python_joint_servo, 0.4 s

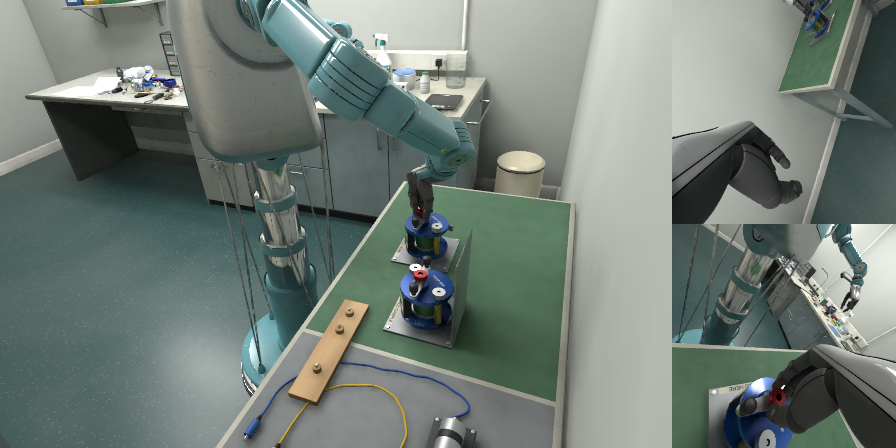R joints 12 77 -49 97 114 -47 -94, 276 -370 121, 0 -1 -100, 8 100 -1, 18, tips 14 29 124, 24 62 126, 6 61 126. L joints 44 67 -64 104 73 -35 -39, 459 298 210, 31 14 -94, -42 91 0, 11, tips 16 -28 124, 16 -65 125, 6 -43 74. Torso joints 491. Base. Camera -156 -1148 656, 23 81 -53, 94 -33 -9
right.servo_j([0.209, 1.335, -0.858, 1.698, 1.994, -0.827, -1.636])
right.gripper.move(0.018)
right.move_thumb(0.014, 0.029, 0.124)
right.move_index(0.024, 0.062, 0.126)
right.move_middle(0.006, 0.061, 0.126)
left.servo_j([0.767, 1.163, -1.122, 1.822, 1.279, -0.616, -0.677])
left.gripper.move(0.011)
left.move_thumb(0.016, -0.028, 0.124)
left.move_index(0.016, -0.065, 0.125)
left.move_middle(0.006, -0.043, 0.074)
torso.move(0.491)
base.move(0.000, 0.000, 0.000)

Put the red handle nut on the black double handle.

right.servo_j([0.416, 1.151, -0.890, 1.554, 1.785, -1.353, -2.027])
right.gripper.move(0.025)
right.move_thumb(0.014, 0.025, 0.124)
right.move_index(0.024, 0.066, 0.126)
right.move_middle(0.006, 0.066, 0.126)
left.servo_j([0.767, 1.163, -1.122, 1.823, 1.278, -0.616, -0.676])
left.move_index(0.015, -0.065, 0.125)
